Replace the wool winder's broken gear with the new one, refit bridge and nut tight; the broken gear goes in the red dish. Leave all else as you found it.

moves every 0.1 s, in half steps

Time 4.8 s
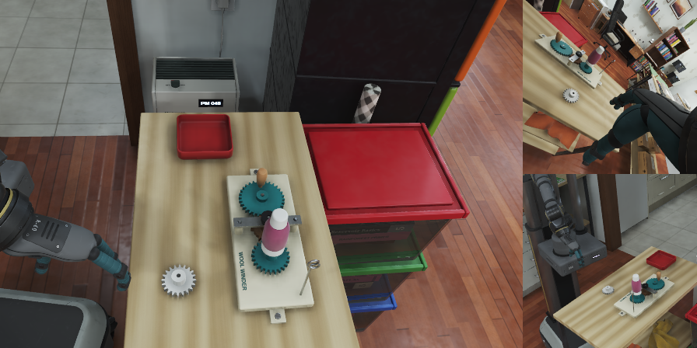C549 R463627315500600500600500491081t513490603i518589604m503590605e365564342

R502500499
B500505506
B500518521
B499534539
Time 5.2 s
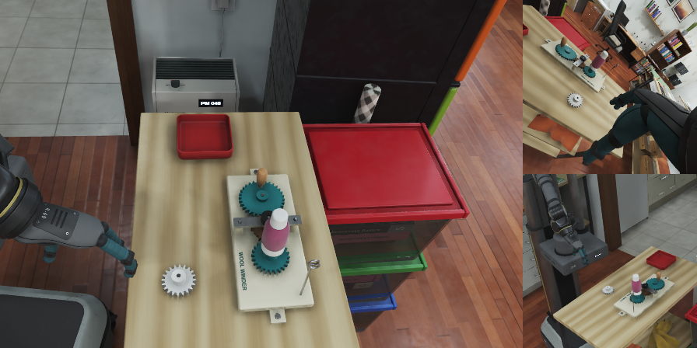C549 R464627322500600500600500495081t513490603i518589604m503590605e365564345

B499546552
B499549556
B499545551
B499533538
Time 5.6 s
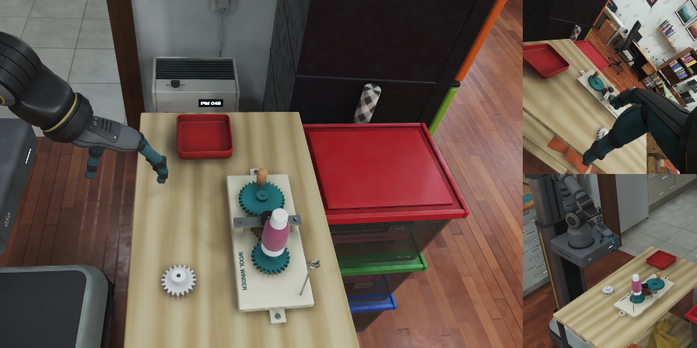C549 R468627358500600500599500510081t513490603i518589604m503590605e367564364

B499517520
hold
hold
hold
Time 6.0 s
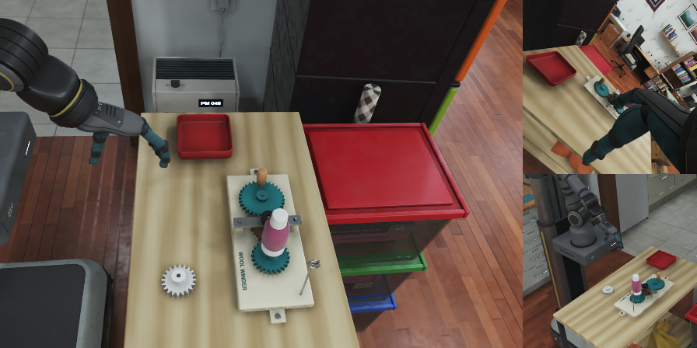C549 R468627362500600500599500512081t513490603i518589604m503590605e367564369

hold
hold
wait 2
Ri499500500m500490501
Ri497500500m500463490
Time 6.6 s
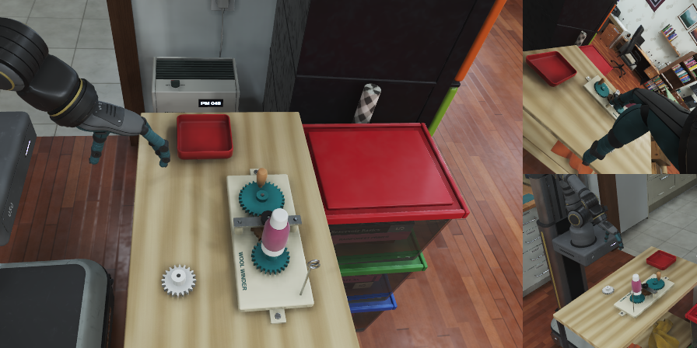C549 R468627362500600500599500512081t513490603i518589604m503588606e366564369

Ri496500500m501450470
Ri496500500m502462462
Rm502482470
hold
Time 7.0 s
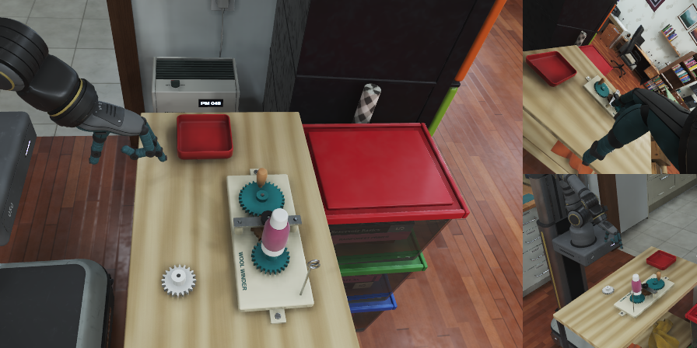C549 R468627362500600500599500512061t513490603i513588604m505538570e366564369

Rm500498494
Rm500500495
R512504499500498500500t500505501i500495501
R531510495497496500500t500510501i500489501m500500498
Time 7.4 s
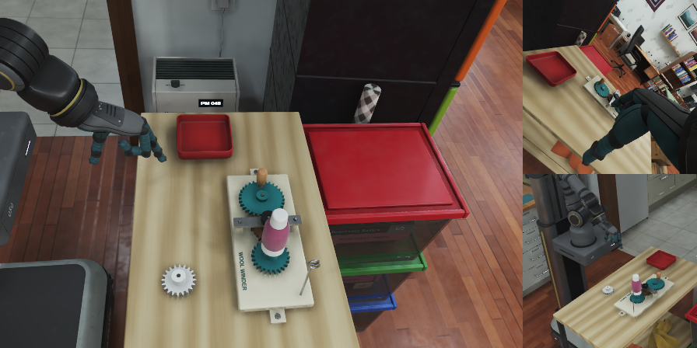C549 R468627362500600500599500513059t513490604i513586605m505537563e367564369

R563520493494492499500t500512501i500488501
R595530490489488498500t500513500i500492499
R618538488488486496500t500512500i500492499
R632540486488486496500t500512500i500490500
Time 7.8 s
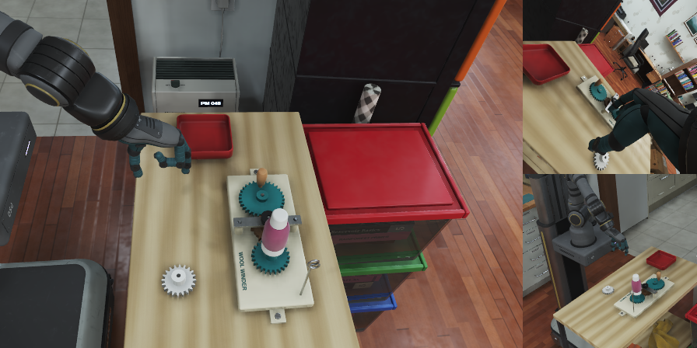C549 R483632361501600495598500519037t513506604i513573605m505537562e385563377

R637542487488488496500t500506500i500495500
R640546491491492497500t501524496i502477496m500500498
R636550493493500497500t500501500i500497500m500500501
R627558494498506497500t500502500i500496500m500500501
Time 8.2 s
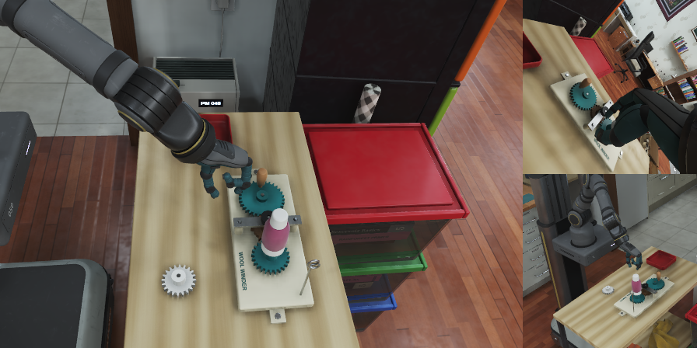C549 R508640359501599488597501524011t513522603i514556604m505536561e413574385

R603564497499508496500t500493501i499508501m500500501
R567562498t500497500
R533548499500504497500
R513526501
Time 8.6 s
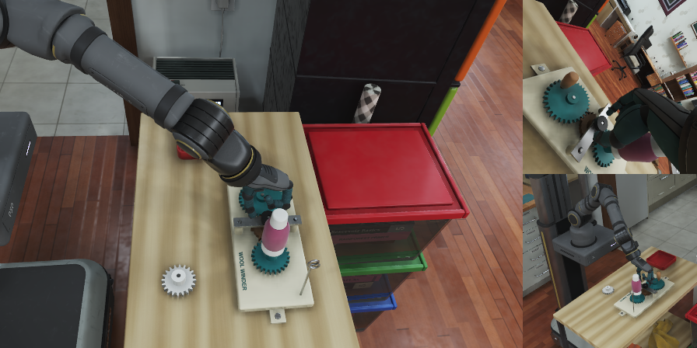C549 R522650358502599488598501521021t513516604i513563605m505536562e426586385

R504510499
hold
hold
hold
R500502497t500502500i500498500
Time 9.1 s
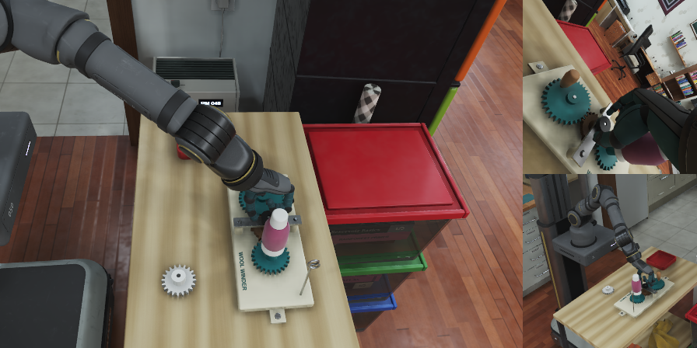C549 R523652358502599488598500520022t513515604i513564605m505536562e426586385

R499506496500498500500t500505500i500496500
Ri500496500
R499502498500500500500t500504500i500496500
Rt500503500i500496500
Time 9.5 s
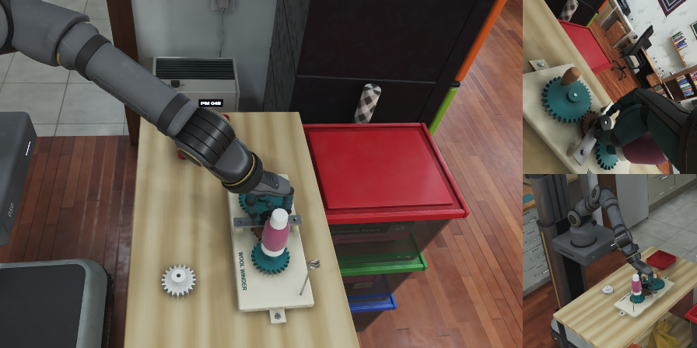C549 R523653358503599488598500521017t513519604i513560605m505536562e427586384

Rt500503500i500496500
Rt500503500i500496500
Rt500503500i500501500
Ri500496499
R500500500500496500500t500509498i501489497m500500498
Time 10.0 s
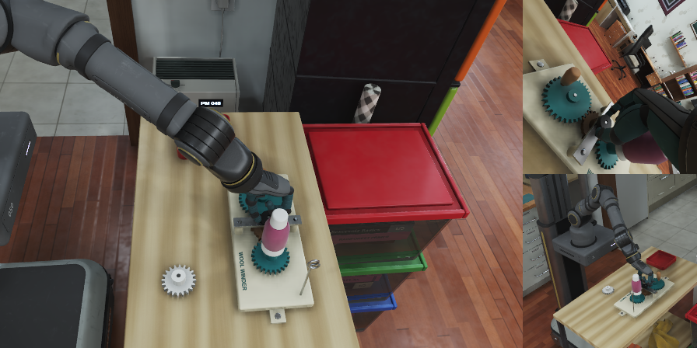C549 R523653358502599488598500521012t513522604i513557605m505536562e427586384

R502500499500478500500t501515495i502483495m500500497
R500498497500456500500t501516495i502483495
R499498496500442500500t502517495m500500497
R500498497500436500500
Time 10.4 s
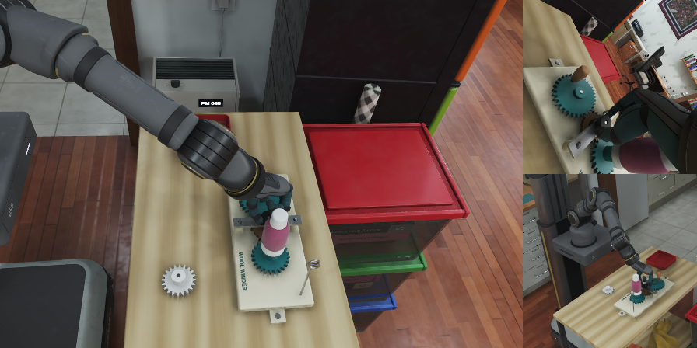C549 R523653358505599488591500542010t514524604i513555605m505536559e428588379

R499498498502436499500t500516495i503484495m500500497
R499498498502440499500
R499498498502458499500
Rt499516495m500500497
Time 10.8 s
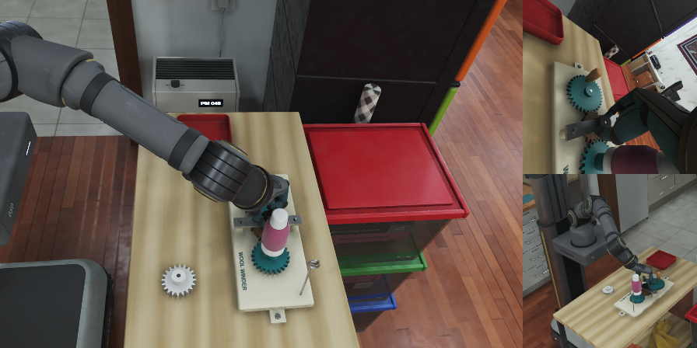C549 R523653358509599492569500573010t515524604i513555605m505536556e431593370

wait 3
Rt499516495m500501499
hold
R500498500
hold
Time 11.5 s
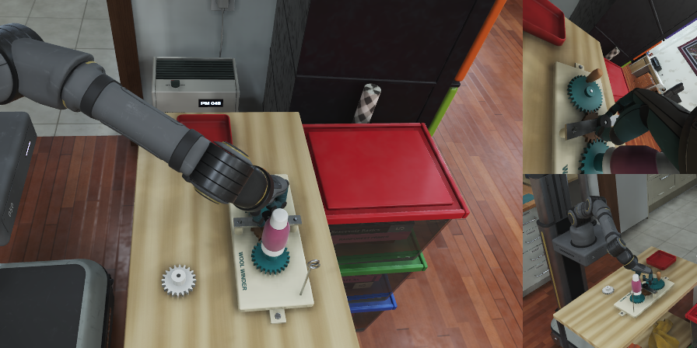C549 R523653358509599492568500573010t514524604i513555605m505538553e431594370

hold
R501498502499506498500t499508498i501492498
R502498503500516497500t500501500i500500501
R502496506501536492500t500499500i500501500
R502496510502550486500t500499500i500502500e468452544
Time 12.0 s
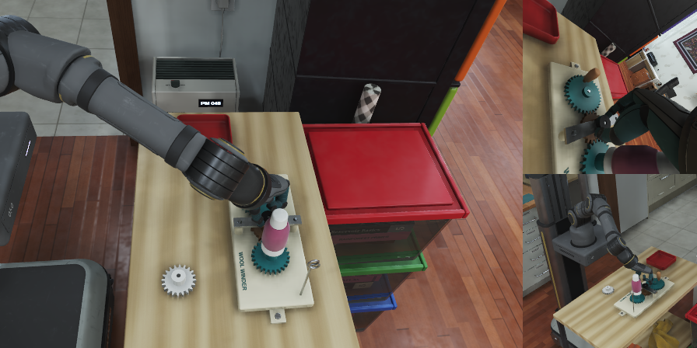C549 R523653358510599491573499569013t514522605i513556606m505538553e430591372

R509496513501556484500t500500499i500503499
R515498511502550486500t501500499
R522498497501532492500t500495499i500508500m500499503
R526500485m500500505
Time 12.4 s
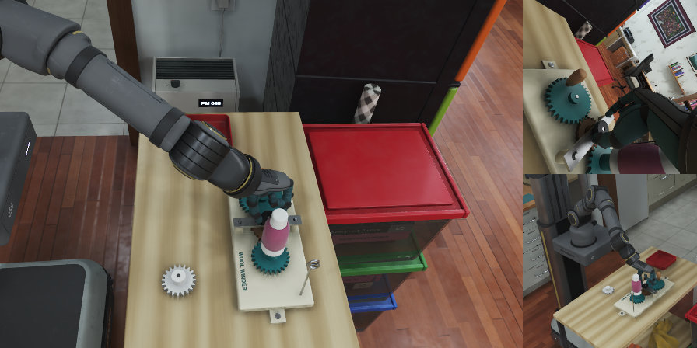C549 R525652359516598489591490540024t513512604i513560605m505537554e426585379

R530500484499504498500m500500505
R534500489t498504500m500500505
R532500504t498506500m500500504
R528500519t499508500i499501500m500500504
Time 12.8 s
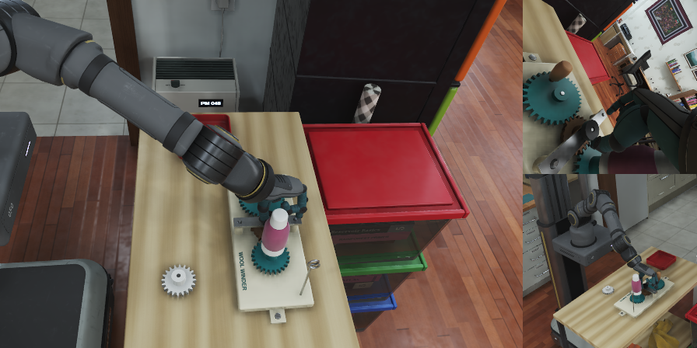C549 R531652357516598488592490539031t511508604i513565605m505537560e430590378

R517500532t501508500m500500502
R504498537t503508500
R488500532t506506500
R477500526t507502501
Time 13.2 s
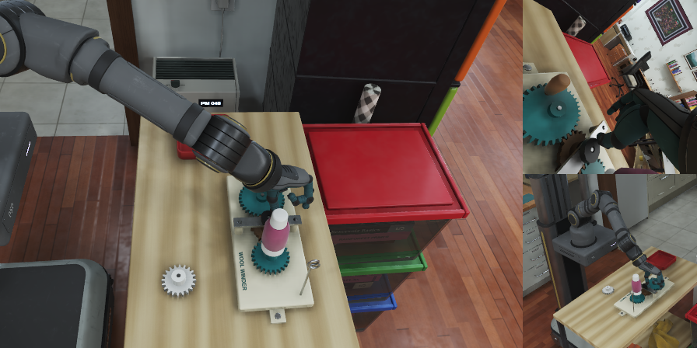C549 R532652363516598488592490539021t510518604i512566605m505537562e430590380

R470500509t505499501
R468500496t503496501
R475500481t500496500
R484500470t498494500
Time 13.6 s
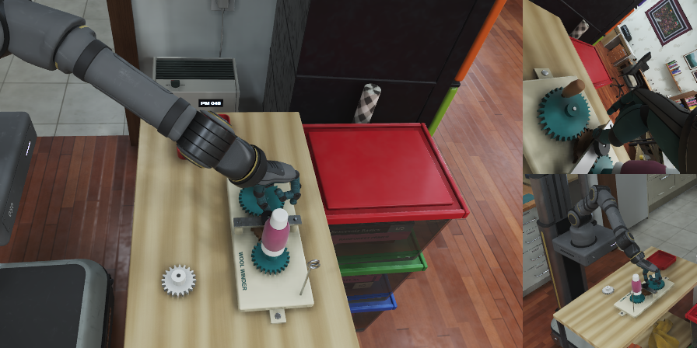C549 R527652363516598488592489539021t517518604i512566605m505537562e426585381

R499500464t496494500
R511498463t494494500
R524500468t490496500
R533500482t488501500
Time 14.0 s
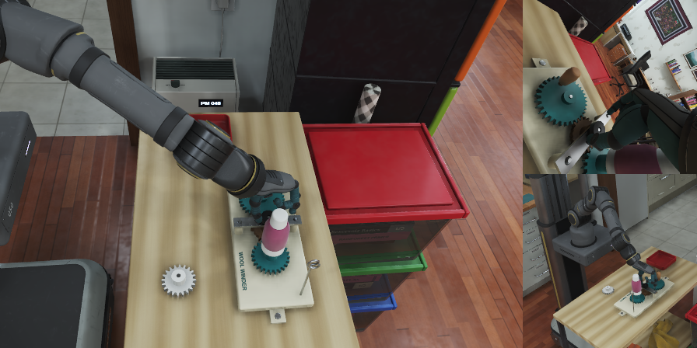C549 R527652358516598488592490538033t517506604i512566605m505537562e427587378

R536500502t491506500
R530500518t496507500
R515498529t499506500
R501500533t502505500
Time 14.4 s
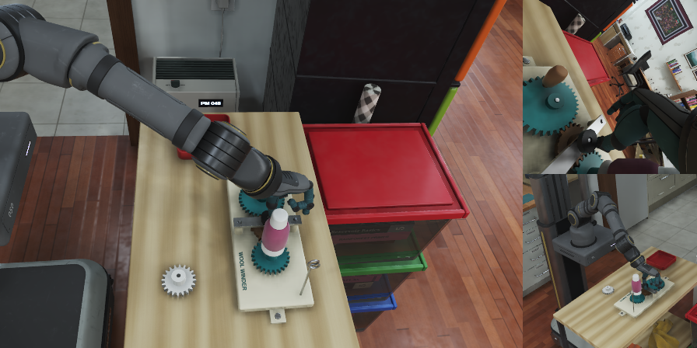C549 R533652359516598488592490539027t506512604i512566605m505537562e430591378

R487498531t504503500
R477500523t506500500
R470500509t507497501
R468500493t506495501
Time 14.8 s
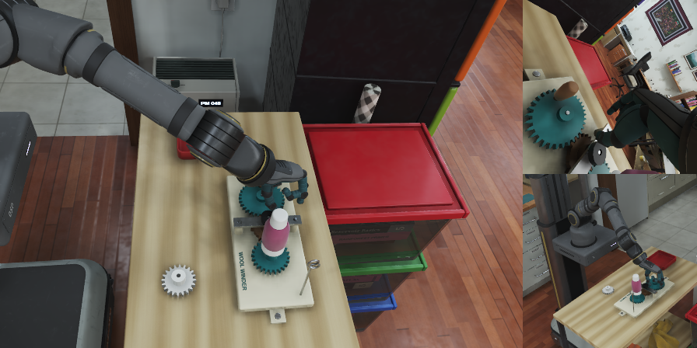C549 R530652364516598488592489539020t511519604i512566605m505537562e428587381

R474500479t503493501
R483500468t500491501
R495500462t498491500e506506491
R510500462t495492500
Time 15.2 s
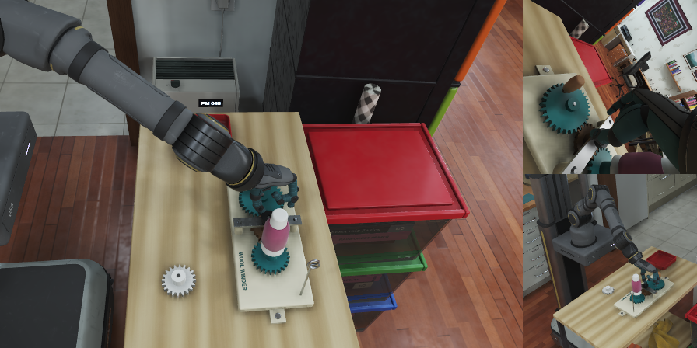C549 R526652361516598488592489539025t521514604i512566605m505537562e426585379

R524500468t491494500
R533500482t490499500
R533500502t491505500
R529500517t495508500
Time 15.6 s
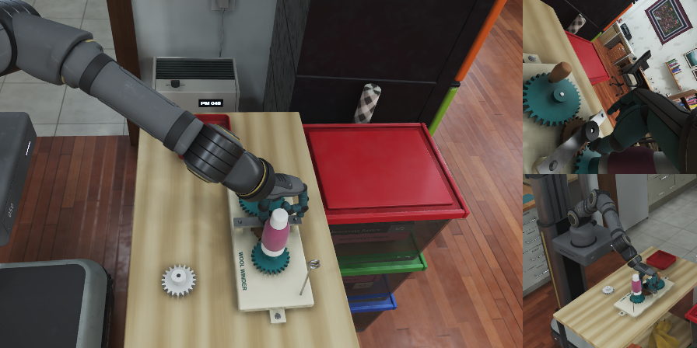C549 R531652357516598488592490539033t510506604i512566605m505537562e430590378

R517498527t499508500
R504498534t502508500
R488500532t505506500
R476500524t507502500
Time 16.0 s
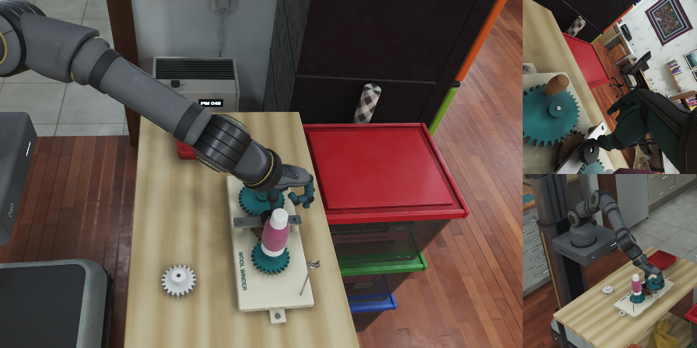C549 R532652362516598488592490539023t506516604i512566605m505537562e430590380

R468500510t508499501
R466500497t507496501
R474502479t505493501
R482500467t502491501
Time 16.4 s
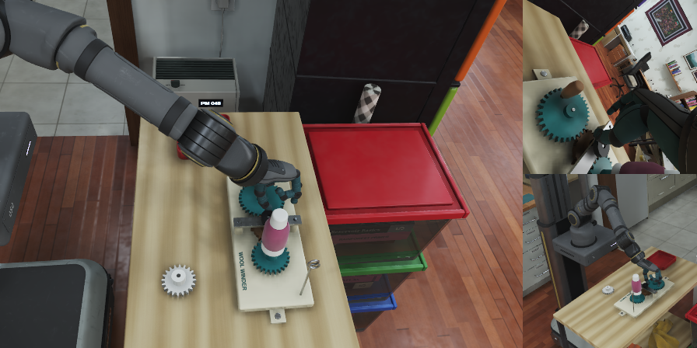C549 R527652363516598488592489539021t516518604i512566605m505537562e426585381

R496500463t499492501
R508500463t495492501
R511502470t491494501
R508502480
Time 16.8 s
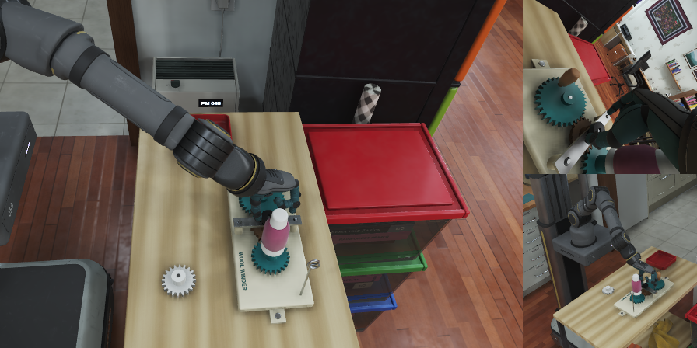C549 R527652358516598488592490538033t519506605i512566605m505537562e427587378

Rt490504499
Rt494506499
Rt496505499
R502498499t499504500
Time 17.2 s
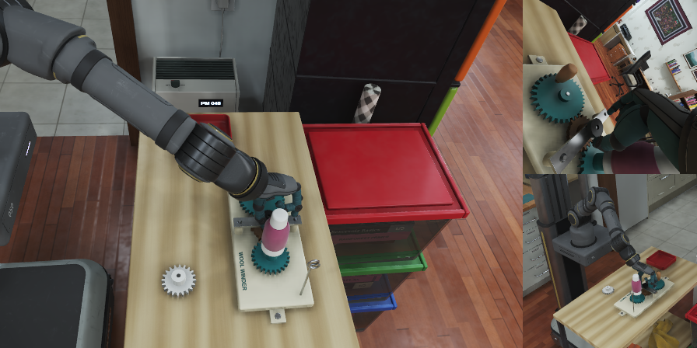C549 R528652357516598488592490539028t509510604i512566605m505537562e427587378

R513498498t500504500
R523500498t502503500
R529500507
R525500519t503503500
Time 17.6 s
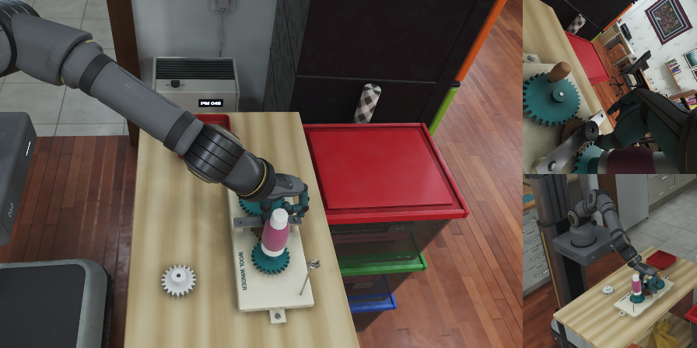C549 R531652357516598488592490539026t509513604i512566605m505537562e429590377

R515498529t503502500
R502498535t505502500
R488500532
R477500526t506498501
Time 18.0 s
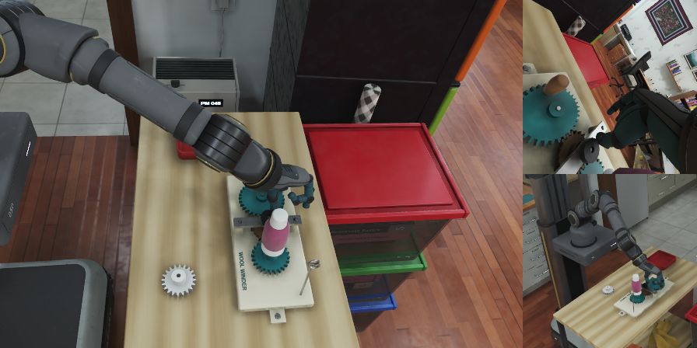C549 R532652363516598488592490539021t511518604i512566605m505537562e430590380

R470500509t505496501
R467498494t503495501
R474498479t501495500
R484500470t498495500
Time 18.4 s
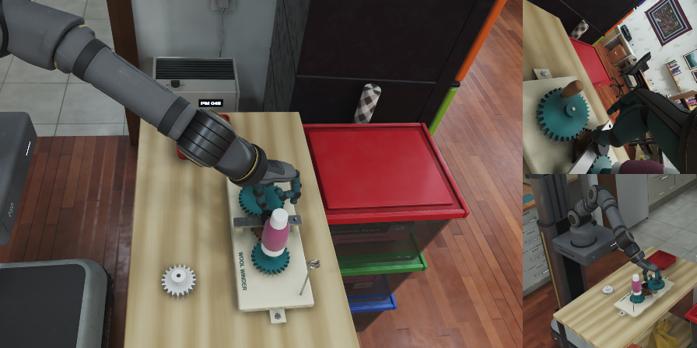C549 R527652363516598488592489539024t517515605i512566605m505537562e426585380

R499500464t497496500
R512500465t495497500
R525500473t492499500
R531500485t491503500
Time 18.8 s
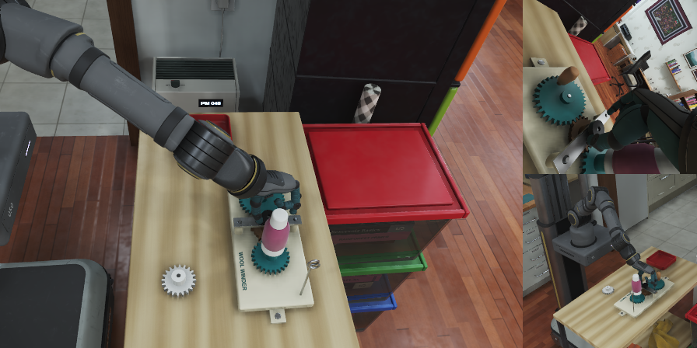C549 R528652357516598488592490538033t517506605i512566605m505537562e427587378

R532500504t493507500
R528498519t496508500
R516498530t499507500
R504500534t502506500e499500523
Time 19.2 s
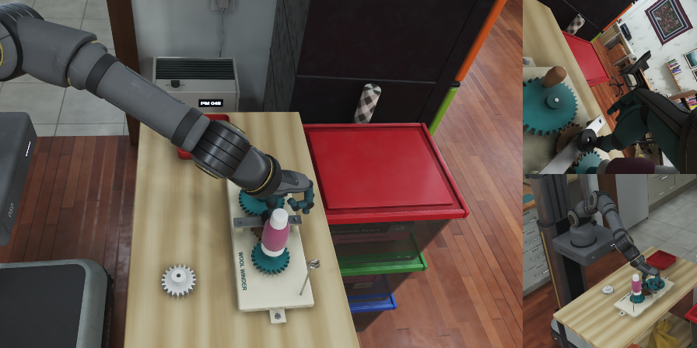C549 R533652359516598488592490539026t507513604i512566605m505537562e430591378

R487500531t504504500
R477500526t506501500
R468500510t507498500
R469500495t505496500
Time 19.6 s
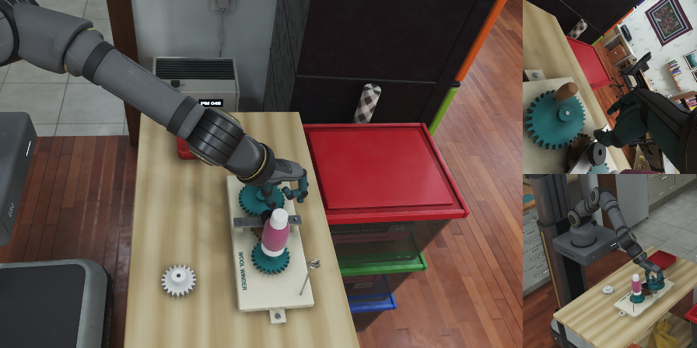C549 R530652364516598488592490539019t512520604i512566605m505537562e427587381

R475500478t503494501
R483498468t501491501
R498498462t498492501
R511500463t495492501
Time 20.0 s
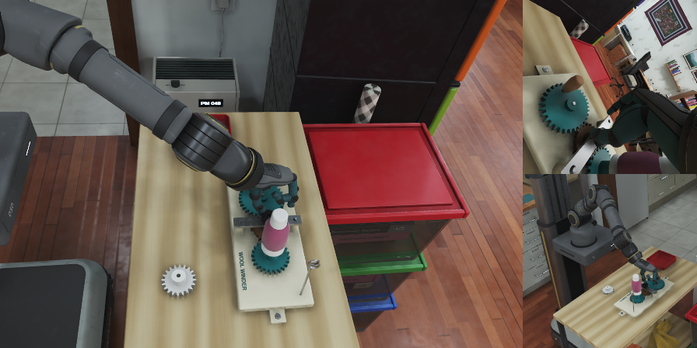C549 R526651361516598488592489539024t521515604i512566605m505537562e426585380

R523500470t491494500
R532500483t489500500
R534500503t491505500
R530500518t495507500
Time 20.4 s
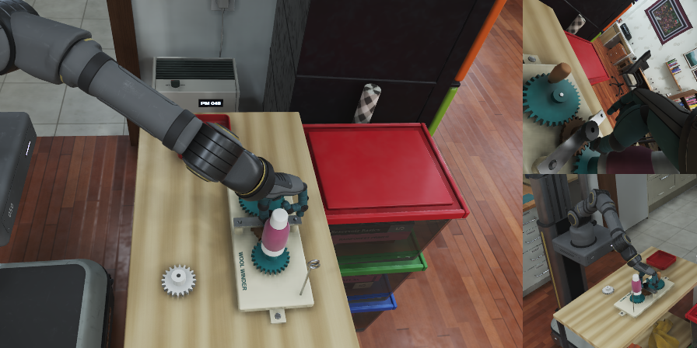C549 R530651357516598488592490538034t512505604i512566605m505537562e429590378

R517498527t499507500
R504498534t502508500
R488498532t505507500
R478500528t507505500
